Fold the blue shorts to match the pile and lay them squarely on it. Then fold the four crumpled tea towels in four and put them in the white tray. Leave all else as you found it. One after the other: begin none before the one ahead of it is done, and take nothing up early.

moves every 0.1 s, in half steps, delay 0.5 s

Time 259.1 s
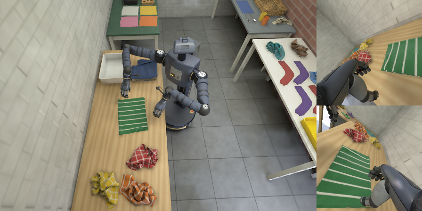C558 R430818483498600492480491402063t515508624i521585625m504585625r487586621l472588609e424780590 L497818434488598484559521578062t516492624i521415625m504415625r488414621l473412609e586779416

R492500485500496500500t500496500i500504500m500504500r500504500l501501500 L485500508502496501500t499504500i500496500m500496500r500496500l500498500
R485500468501494498500t500492500i500509500m500509500r500508500l501505499 L468500515503492499500t499508500i500491500m500491500r500491500l500494498
R475504447502490496500m500508500 L447504525504486500500l500494498
R466508434502486496500l500505498 L433508531506480501500t500505500r500495500l500495498
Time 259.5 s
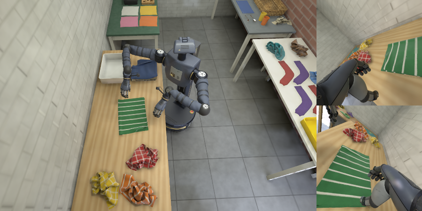C558 R430818483498600492480492402063t515508624i521585625m504585625r487586621l472588609e424779590 L498818433488598484559521578062t516492624i521415625m504415625r488414621l473412609e586778416

R462512428504484497500i500501500 L427510535509478500500e399504528
R464514429503482499500 L429514536509476500500e403502534
R465518431501480498500l499503499 L430520537508476502500e406510540
R466524434502480496500 L431524535508474502500e412500546
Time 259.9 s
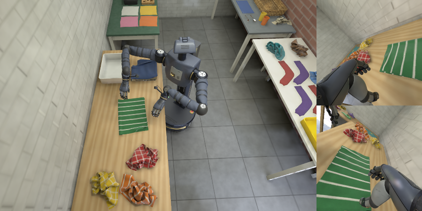C558 R426818475500600493486493401078t515501624i521594625m504593625r487593621l473593608e423779584 L490818437489598485552519583077t515499624i521407625m504407625r488406621l473407608e577779417

R469528437502480496500e505516422 L436528531510472503500e424494545
R474536445504480497500 L445532526510472503500e433502545
R476536454504480497500 L456536521509472500500
R483542467504480497500 L469542518509472500500e456520534
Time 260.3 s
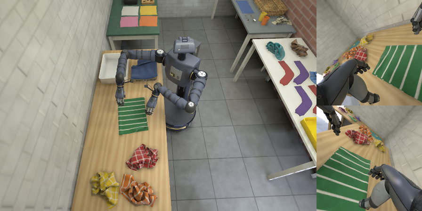C558 R419822460504600495500495400079t515500624i521594625m504594625r487594621l473593608e421781567 L474822445491599490536513592079t515500624i521406625m504406625r488406621l473405607e556780424

R489544477502480496500 L479544510510474503500
R495554488501482498500 L488550505508478502500e480514517
R498568495 L495566502504488500500
R499572497500498500500 L497570501
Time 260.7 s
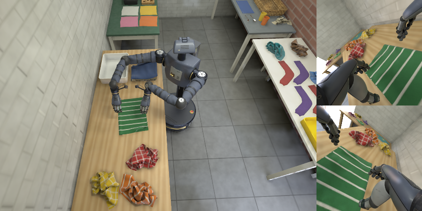C558 R413829449507600499515498401079t515500624i521594625m504594625r487594621l472595607e423785550 L463830450492600495516506599079t515500624i521406625m504406625r488406621l473405607e541781434

R500560500 L500562500
R502544501e504518497 L503546499
R500522500e502506496 L502524501
L502508501
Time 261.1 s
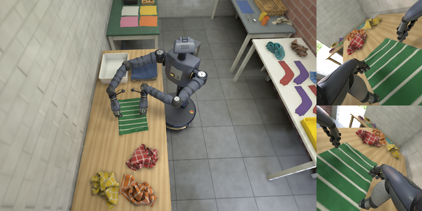C558 R412842446509600501525499403079t515500624i521594625m504594625r487594621l472595607e426792543 L461842452492600499503501600079t515500624i521406625m504406625r488406621l473405607e535786438

hold
hold
hold
hold
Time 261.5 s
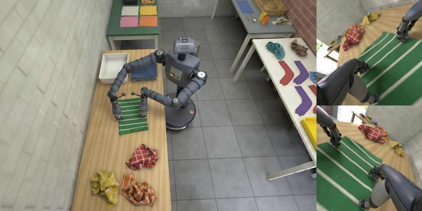C558 R412850446509600501525499403079t515500624i521594625m504594625r487594621l472595607e427796542 L461850452492600499503501600079t515500624i521406625m504406625r488406621l473405607e535791439

R502502501 L500500500
L500502500
R500504500 L500504500
L500504500
R500502500
R502502501 L500502500
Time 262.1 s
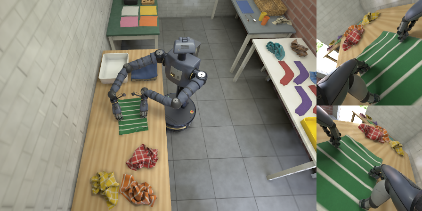C558 R412850446509600501525499403079t515500624i521594625m504594625r487594621l472595607e427796542 L461850452492600499503501600079t515500624i521406625m504406625r488406621l473405607e535791439

R502504501 L499502502
L499504502
R500502500t500503500i500497500m500499500r500494500l500495502 Lt500494500i500502500m500502500r500506500l500505502
R500502500t501513501i500492501m500497500 Lt501483501i500508501m500505501
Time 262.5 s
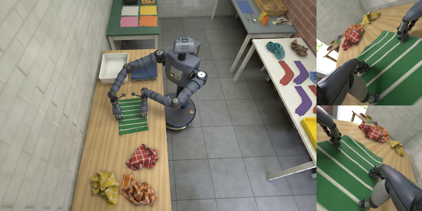C558 R412851446509600501525499403079t515500624i521594625m504594625r487594621l472595607e427796542 L461851452492600499503501600079t515500624i521406625m504406625r488406621l473405607e535792439

R500502500t501523500i500487501m500493500r500494500l500495502 L500502500t501472499i500514501m500508500
R500504500t501526498i499486500m500491499r500496500l501496501 Lt501474498i500514500m500509500r500504500l500504501
Rt500515498i500491499r500495500l500495500 L501504498t500486498m500508499r500506500l500506500
Ri500492499m500490500r500489500l500489500 L501504498t500495498i500509498m500510499r500513500l500512500
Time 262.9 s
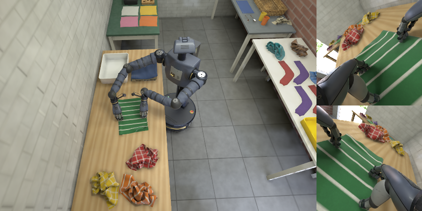C558 R412852446509600501525499403079t515500624i521593625m504594625r487593621l472594607e427797542 L460852452492600499503501600078t515499624i521407625m504406625r488407621l473406607e535792439

R500504500i500494499m500491500r500488500l500489500 L500504500t500501500i500507499m500510500r500514500l500513500
Rt500498501i500496500r500490500l500491500 Lt500503500i500504499r500511500
R499506502m500494500r500493500l500494500 L499504502t499504501i500501500r500507500l500506500
R499506502t500497501r500495500l500496500 Lm500503500r500504500l500504500
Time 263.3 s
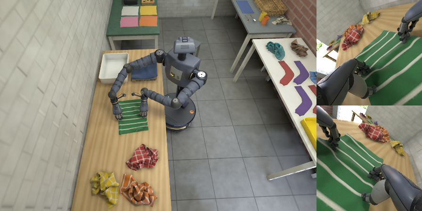C558 R412852446509600501525499403042t516525623i521578625m504586624r487585621l473586610e427797542 L460852451491600499503501600038t516472623i521421626m504417625r488415621l473415609e535792439

Rr500496500l500497500 L500506500t499503501
R499508502i500499500m500497500r500497500l500497500 Lr500502500
L501506503r500502500l500501500
L501508503t500503501
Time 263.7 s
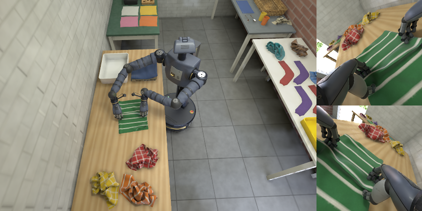C558 R412852446509600500525498403036t516525624i521573625m504579624r487573621l472575609e427797542 L460852451491600499503502600034t516474623i521427625m504424625r488428622l473426609e535793439

Rt499496500i500502500m500499500r500501500l500501500 Lt500505501i500499501m500500501r500499500l500499500
Rt499491501i500507501m500504501r500508501l500508501 Lt499511501i500494501m500495501r500492501l500493501
Rt500485501i500513501m500509501r500516500l501513501 Lt499517501i500489501m500489501r500484500l500484500
Rt500484500i500513500m500511500r500517500l501514500 Lt499518501i500488500m500487501r500484500l500483499
Rt500485500m500511501 L500506500t500516500m500488500r500487499
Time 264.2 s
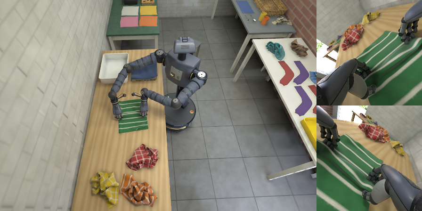C558 R413852446509600500525498403035t516524624i521572625m504576625r487569621l472571609e427797542 L461852451491600499503502600033t516475624i521427625m504426625r488431622l473429609e535793439

R497508501t499488499m500508500l500506499 Lt500514500m500491500r500494500
Rm500506500 Lt500511499m499493500r500498500
Rt499494499i500501500m500506500
R500506500t500506500i500497500m500500501r500493500l500495500 Lt500496500i500501500m499500500r500506500l500505500
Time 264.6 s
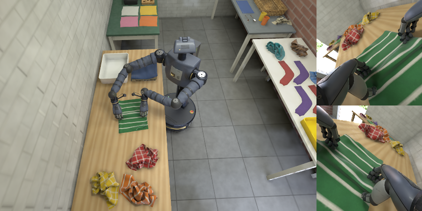C558 R413852446509600501525498403054t515513625i521583626m504582625r487583622l473584610e427797542 L461852452491600499503501600053t515485624i521417626m504418625r488417622l472415610e535793439

Rt501519500i500491500m500495500l500495500 Lt501482500i500507500m500504500
R500508500t501530498i500486500m500492500l499496499 L500506500t502471497i500513499m500508499
Rt502530496i500486499m500490499r500497500l499499498 Lt502468496i500514499m500509500l500501500
Rt501523495i500487498m500489499r500494500l499495498 L499508497t502473494i500514498m500512499r500506500l500506500
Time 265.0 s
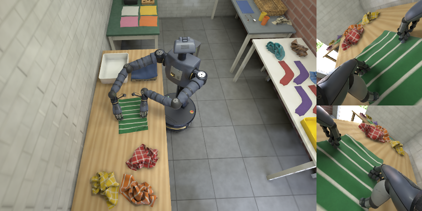C558 R412852446509600501524498403070t515503624i521587625m504588624r487588622l473588610e427797542 L461852452491600499503501600070t515497624i521413626m504411625r488412622l473410609e535793439

Rt500509498m500489500r500490500l500492499 Lt500489498i500510499m500511500r500511500l500511500
Rt499498501i500496500r500489500l500490500 Lt499501501i500505500m500510500r500512500l500512500
R499508502t499493503m500495501r500491500l500492500 Lt499507503r500510500l500510500
R498508504t499493502m500497501r500494500l500494500 L498506504t499507503m500505501r500508500l500507500
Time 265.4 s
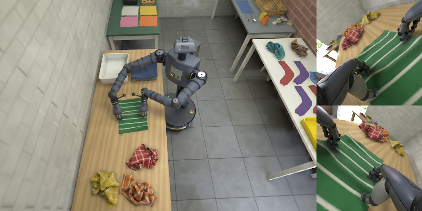C558 R413852446509600501525498403029t516532622i521572625m504580624r487580622l473581610e427797542 L461852452491600499503501600031t517468622i521426625m504418624r488418622l473415609e535793439

Rt499494502r500496500l500496500 Lt499506502l500505500
Rt500495501i500502501r500499500l500499500 Lt499505501i500499501m500502501r500502500l500502500
R496510503t500492501i500505501m499502501r500504500l500505500 Lt499509501i500495501m500497501r500496500l500496501
Rt500487501i500509501m499506501r500510500l500510500 Lt500513502i500491501m500493501r500490500l500490500
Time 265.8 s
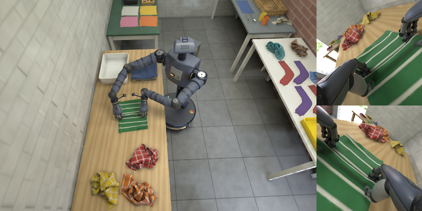C558 R413852446509600500525498403020t516534622i521566624m505571624r487569622l472571609e427797542 L461852451491600498503502600019t516464622i521433624m504428624r488429622l473428609e535793439

Rt499487501i500509500m499507501r500511500l500511500 Lt500514501i500491500m500492501r500489500l500489500
Rt499488501m500508501 L500508500t500513501m500492501
R498510499t499490501i500503500m500507501 L501508498t500512501
Rt499491501m500506501 Lt499510500i500499500m500495500
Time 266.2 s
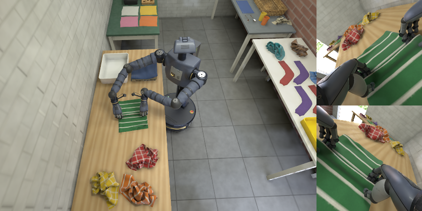C558 R413852446509600500525498403025t516529623i521568625m505570624r487567622l472569609e427797542 L460852452491600498503502600024t515470623i521432625m504430625r488433622l473431609e535793439

Rt500492501 Lt499508500
Rt500504500i500498500m500500501r500495500l500495500 Lt499497500i500501500m499500500r500506500l500506500
R498512504t501517498i500493499m500496500 Lt500484498i500506499m500504500
Rt502527494i500488498m500493499 L500506500t501474495i500512498m500507499
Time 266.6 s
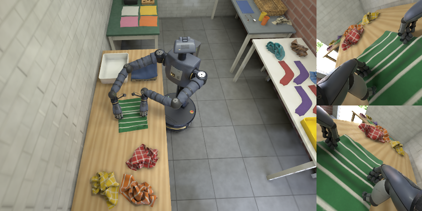C558 R413852446509600500525498403043t515519624i521577625m504576625r487577622l472579609e427797542 L460852452491600499503502600043t516481624i521423625m504424625r488422622l473421609e535793439

R499510502t502529492i500487497m500491498r500498500l500498500 Lt502470492i500514497m500508498
Rt502521493i500488498m500491499r500496500l500496500 Lt502478493i500512498m500508499r500503500l500502500
Rt500508498m500493500r500494500l500495500 L500506500t501489497m500507500r500504500l500504500
R498508504t500505499i500494499m500493500r500494500l500494500 Lt500494499i500506499m500507500r500505500l500505500
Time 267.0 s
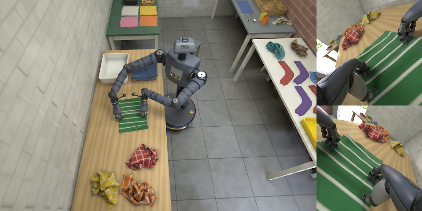C558 R413852446508600501525498403042t515520624i521575625m504578625r487574622l472576609e427797542 L461852452491600499503501600043t515482624i521425625m504422625r488426622l472425609e535793439

Rt500503500m500494500r500495500l500495500 Lt500496500m500507499r500506500l500506500
Rt500507497i499493498m500493499r500495500l500495500 Lt500493498i499508498m500507499r500505500l500505500
Rt500508497i499492498 Lt500493497m500507499r500504500l500504500
Rt500509497m500494499r500497500l500497500 Lt500492497i499510498m500507499r500503500l500503500
